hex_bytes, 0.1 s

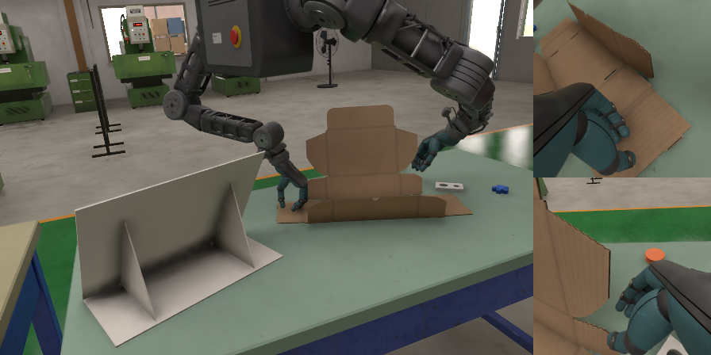R 463 436 1194, -52 82 -24, -14 19 97, 30, tips 15 25 124, 21 69 125, 4 70 126, -12 70 122. L 34 500 1097, -25 97 1, -95 -24 22, 19, tips 15 -29 124, 21 -63 125, 4 -63 125, -12 -65 122. Base. Camera 521, -2 35 94, 100 7 0

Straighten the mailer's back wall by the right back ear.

800800800800800800B108008008008008008008008008008008008007FE802806800800800CAD80080080080C8018088017F17FA800800800800800800
